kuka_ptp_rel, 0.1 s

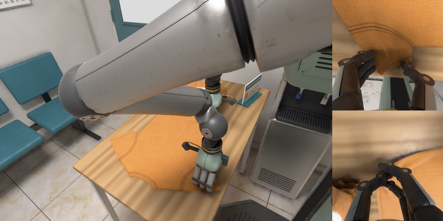R joints 76 28 -120 109 -59 -19 74, 347 -133 53, -9 0 -100, -7 100 1, 0, tips 0 -1 141, 23 -12 141, 0 13 150, -23 -11 141. L joints 67 22 -127 118 -59 -40 -84, 239 117 22, -1 2 -100, 6 -100 -2, 56, tips 0 38 145, 23 -36 146, 0 -36 146, -23 -36 147. Torso joints 866. Base. Camera 84 481 618, 52 -60 -61, -79 -60 -8

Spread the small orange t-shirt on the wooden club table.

L: PTP_REL {A1 -0.19, A2 -0.05, A3 -0.05, A4 -0.42, A5 0.32, A6 0.01, A7 -0.41}
L: GRIP(56.6)
